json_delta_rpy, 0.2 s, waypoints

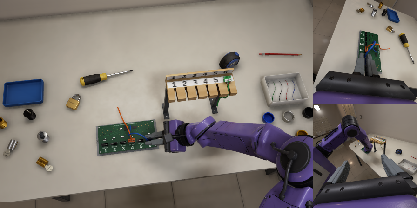R 425 12 433, -12 94 -31, 99 11 -4, 94. L 331 581 76, -35 70 -63, 83 54 15, 10. Camera 107 440 989, 35 19 -92, 52 -86 2

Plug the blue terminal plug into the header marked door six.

{"right": {"position": {"x": 0.0, "y": 0.4, "z": 0.1}}, "left": {"position": {"x": 15.7, "y": 5.4, "z": -14.0}, "rotation": {"roll": 5.5, "pitch": 12.1, "yaw": 6.1}, "grip": 0.00}}
